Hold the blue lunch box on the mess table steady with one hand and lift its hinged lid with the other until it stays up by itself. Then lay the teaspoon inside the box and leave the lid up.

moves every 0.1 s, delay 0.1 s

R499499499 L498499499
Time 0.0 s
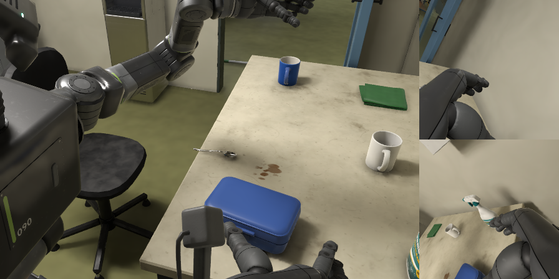C535 R522587325511535593598514483096t515488623i521606624m504606625r487607622l472604602e447627261 L549561453589527463459512410096t515512623i521394624m504394625r487393622l472396602e476607499

Lt500501499i500498499
Lt500508497i500491496m500495498r500498499
R498499500 L499498500t499515492i500484491m500490494r500492495l499495497
Lt501520487i500478485m500481487r500485490l499489492
Lt502518486m500481486r500483488l498482484
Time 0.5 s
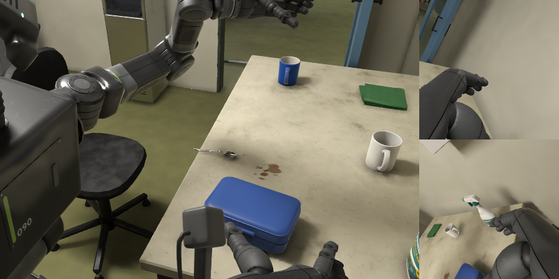C535 R522587325511535593598514483096t515488623i521606624m504606625r487607622l472604602e447627261 L549561453589528463458512410096t515519620i521389622m504389623r487391620l472395602e476607499

Lt500511490i500489489l499486487
Lt499506494m500493494r500492494
Lr500494495l499496495
Lt500500499l499497496
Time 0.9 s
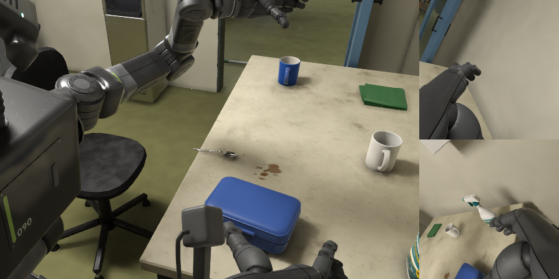C535 R522587325511535593598514484096t515488623i521606624m504606625r487607622l472604602e447627261 L549561453589528463458512410096t515536607i521371608m504370609r487373608l470378587e476607499

Rm500498500
Ri498500500m500481499r500489501l500498501 Lr500499499
Ri496500500m500456485r500458494l502476507
Ri495500500m502444462r502436467l506446496
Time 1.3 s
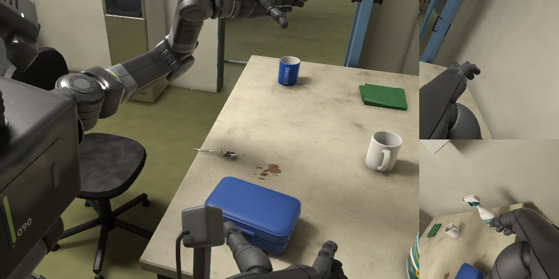C535 R522587325511535593598514483096t515488623i521606624m504602625r487605622l472604602e447627261 L549561453589528463458512410096t515537606i521370607m504370608r487370605l470377585e476607499

Rm502457456r503448447l507438468
Ri498500500m502481468r502476454l504461454
Rm501495486r501496475l502487462
Rm500499493r500500493l500501483
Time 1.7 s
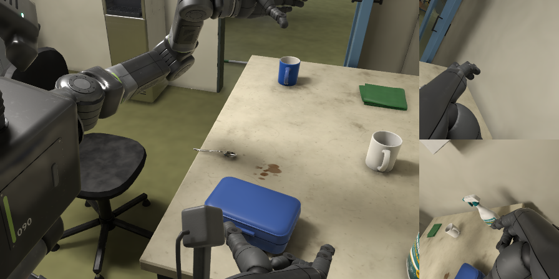C535 R522587325511535593598514483071t515488623i516604624m506544582r490540575l478538578e447627261 L549561453589528463458512410096t515537606i521370607m504370608r487369605l470376585e476607499

Rm500500495
R499499500r500500498
R499499503502500500500l501500499
R500498508505500502500e501501501
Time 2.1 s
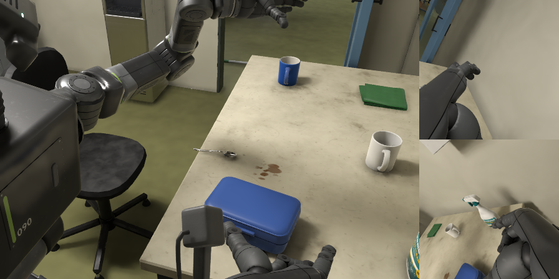C535 R522587325511535593598514483072t515488623i516605624m506544575r490540567l478539561e447628261 L549561453589528463458512410096t515537606i521370607m504370608r487369605l470376585e476607499

R500498515508499504500e502501502
R500497521512499505500e503501503
R500496527515498507500e504503504
R499497532519498509500e504503505
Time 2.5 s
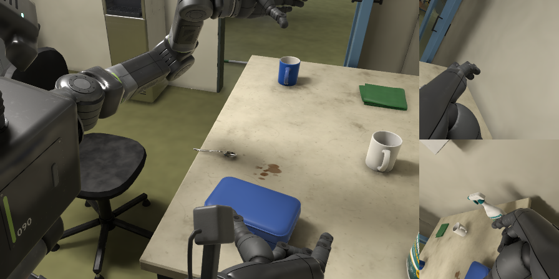C535 R523586332508524597597521487072t515488623i516605624m506544574r490540566l479539560e448628262 L549561453589528463458512410096t515537606i521370607m504370608r487369605l470376585e476607499

R498496537522497512500e505503506
R497496540525497515500e506504507
R495497543528495518500e507505508
R494498544530494522500e507505508
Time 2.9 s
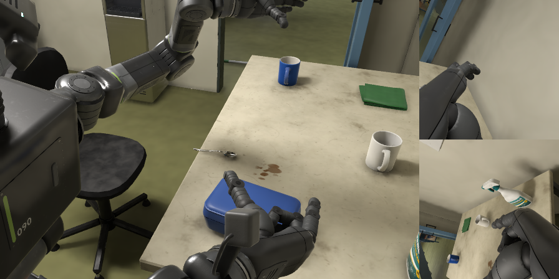C535 R523584347502495600592540500072t515488623i516605624m506544574r490540566l479539560e450630264 L549561453589528463458512410096t515537606i521370607m504370608r487369605l470376585e476607499

R492499544532493526500e507505509
R490500544534492530500e507505510
R489502542535491533500e507506510
R489505540535490537500e508506511
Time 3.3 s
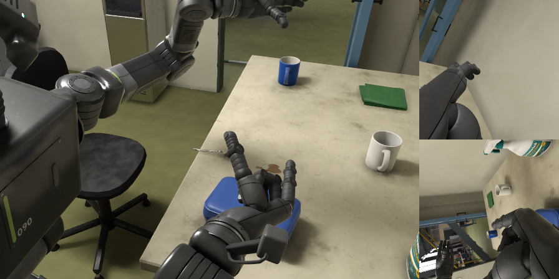C535 R520583362502458591575560527072t515488623i516605624m506544574r490540566l479539560e452631267 L549561453589528463458512410096t515537606i521370607m504370608r487369605l470376585e476607499

R489509537536489541500e508507511
R489513534536488544500e508507512
R488519531536487546500e507507512
R488523528536486548500e507506512
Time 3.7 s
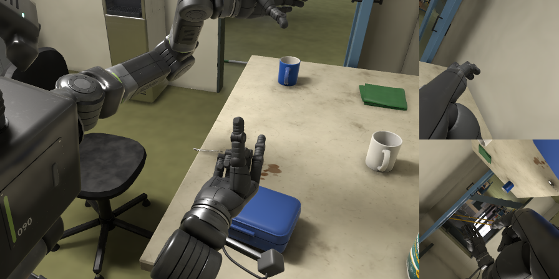C535 R517586377527424559526565572072t515488623i516605624m506544574r490540566l479539560e456634272 L549561453589528463458512410096t515537606i521370607m504370608r487369605l470376585e476608499

R489528525535486549500e507506513
R489533523534486550500e507507513
R488537520533487549500e506507513
R486540518532488549500e506506513
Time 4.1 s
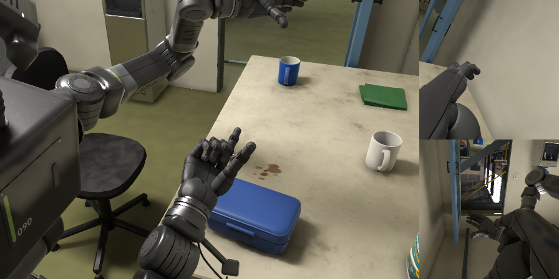C535 R515598386568434532479524595072t515488623i516605624m506544574r490540566l479539560e458637277 L549561453589528463458512410096t515537606i521370607m504370608r487369605l470376585e476608499

R485542515531490548500e505506512
R484544512530492546500e505505512
R484544509528494543500e505505511
R483544506526495540500e505504510
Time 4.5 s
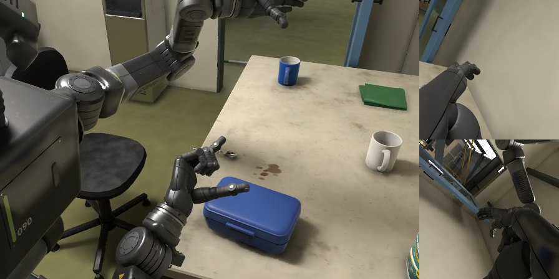C535 R511617392594476523469466589072t515488623i516605624m506544574r490540566l479539560e460639281 L549561453589528463458512410096t515537606i521370607m504370608r487369605l470376585e476607499

R482542504525497537500e504504510
R481539501522499534500e504503509
R481535500520500530500e503503509
R482533498518501527500e503503508
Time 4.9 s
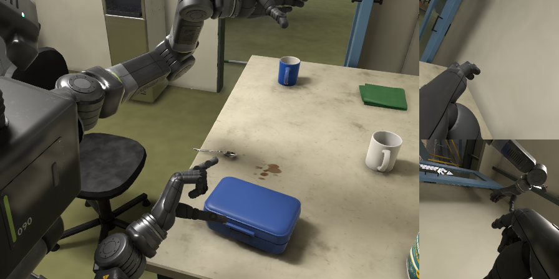C535 R504635394596515525492430571072t515488623i516605624m506544574r490540566l479539560e461641285 L549561453589528463458512410096t515537606i521370607m504370608r487369605l470376585e476608498

R485528497515502523500e503502508
R486524496513503519500e503502507
R488518496510503515500e502502506
R490514497508502512500e501502504
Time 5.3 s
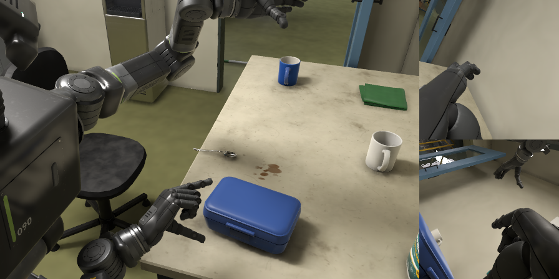C535 R498647393588537528517418555072t515488623i516605624m506544574r490540566l479539560e462641287 L549561453589528463458512410096t515537606i521370607m504370608r487369605l470376585e476607499

R493510498505501508500e501501503
R496505498503501504500e501500502
hold
R499499499
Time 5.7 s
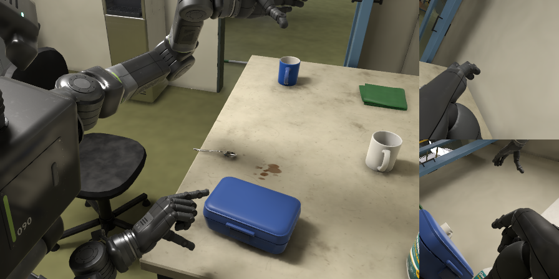C535 R496651392585544530526417549072t515488623i516605624m506544574r490540566l479539560e462642288 L549561453589528463458512410096t515537606i521370607m504370608r487369605l470376585e476607499

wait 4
R499498499
R498498499
hold
hold
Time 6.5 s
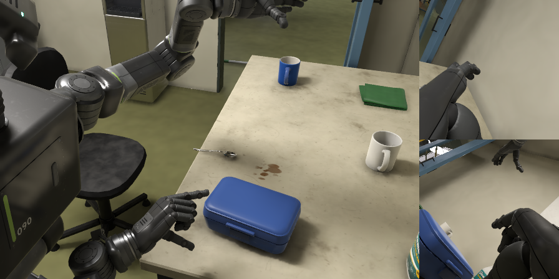C535 R496651392585544529526417549072t515488623i516605624m506544574r490540566l479539560e462642288 L549561453589528463458512410096t515537606i521370607m504370608r487369605l470376585e476607499

hold
Rt500503501i500497501 L498506497505506499500
R499498499500500501500t500509501i499492501 L498512494509511499500
Rt500511501i499489501 L496516492512515499500e426458531
Rt500512500i500488500 L495515490512516499500e423445523
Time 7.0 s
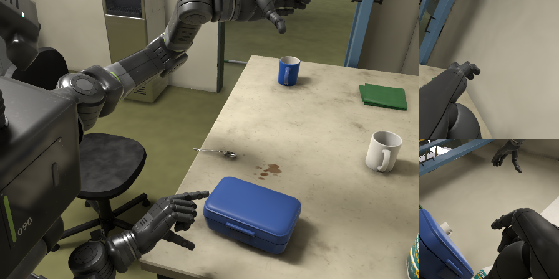C535 R496650392585544529527417549063t515493624i515599625m506544574r490540566l479539560e462642287 L549564452585530457451519415096t515537606i521370607m504370608r487369605l470376585e461601506

R499499499t500511500i500487500 L495516490512516499500e432450513
Rt500512500i500488500 L496517491512516499500e451467504
Rt500510500i500490500m500500499l500500499 L498518492512516499500e464479501
Rt500502500i500498500m501500500 L498518492513516499500
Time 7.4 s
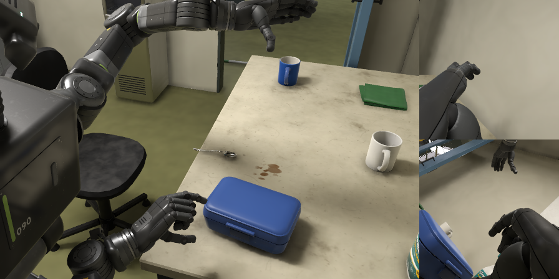C535 R495650392585544529527417549041t515508624i515584625m506544574r490540566l479539560e462642287 L547571448575537445435532432096t515537606i521370607m504370608r487369605l470376585e441587510

Rt500502500i500497500m501500500 L498517492512516499500
Rt500501500i500501500m500500501 L497517491512516499500
L498517491512515499500
Ri500501500m499500500 L498517491513515499500
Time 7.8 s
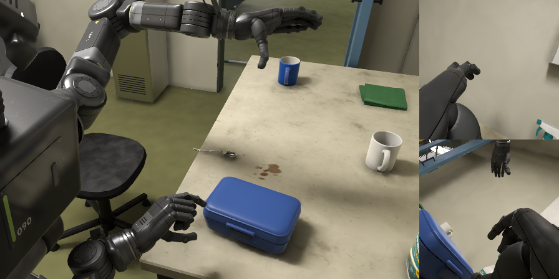C535 R496650392585544529527417549037t515511624i515581625m507544574r490540566l479539559e462642287 L546579445563545437423543453096t515537606i521370607m504370608r487369605l470376585e434582509

L498517490513516499500
L498517491512516499500
L498516491512515499500
L498516490512515499500
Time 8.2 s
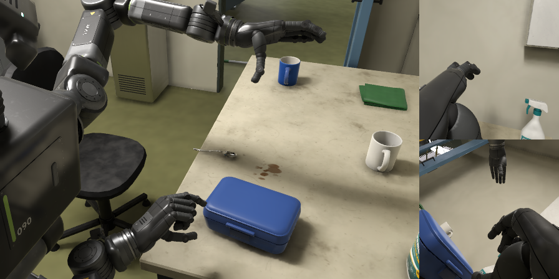C535 R495650392585544529527417549037t515511624i515582625m506544574r490540566l479539559e462642287 L545586442552554434417549475096t515537606i521370607m504370608r487369605l470376585e433574507

L498516489512515499500
L498517489512516499500
L498517490512516499500
L497517490512516499500
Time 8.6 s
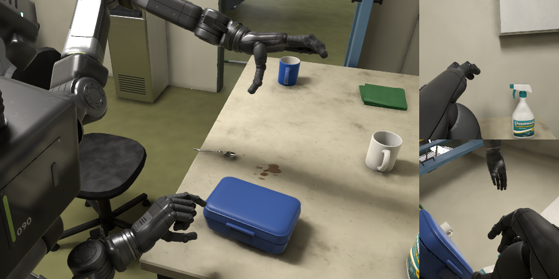C535 R495650392585544529527417549037t515511624i515582625m506544574r490540566l479539559e462642287 L544594438537566435415553505096t515537606i521370607m504370608r487369605l470376585e437555496

L497517490513516499500
L497517489513515499500
L498517489512515499500
L498517490512515499500
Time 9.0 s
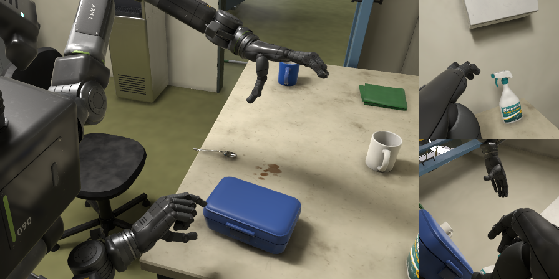C535 R496650392585544529527417549037t515511624i515582625m506544574r490540566l479539559e462642287 L543601435525576440420551531096t515537606i521370607m504370608r487369605l470376585e444549491

L497517490512516499500
L497517489512516499500
L497517489512516499500
L497517489512515499500
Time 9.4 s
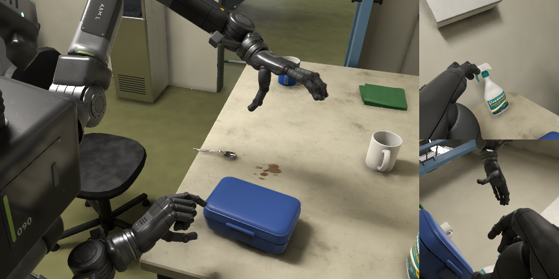C535 R496650392585544529527417549037t515511624i515582625m506544574r490540566l479539559e462642287 L542609431514585449430545555096t515537606i521370607m504370608r487369605l470376585e453547486

L497517489512515499500e521498489
L497517489513515499500e521501491
L497517489513516499500e520503493
L497517489512515499500e519505494
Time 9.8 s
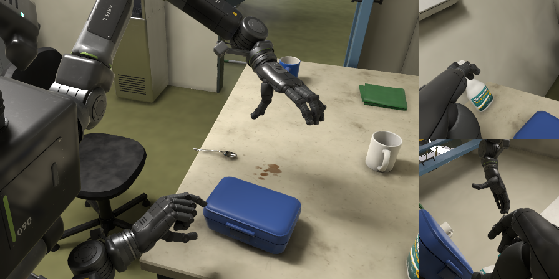C535 R496650392585544529527417549037t515511624i515582625m506544574r490540566l479539559e462642287 L541616428507592460442536573096t515537606i521370607m504370608r487369605l470376585e459546483

L497517489512515499500e519505494
L497517489512515499500e519505494
L496517489512516499500e519505492
L496518488512516499500e519505491
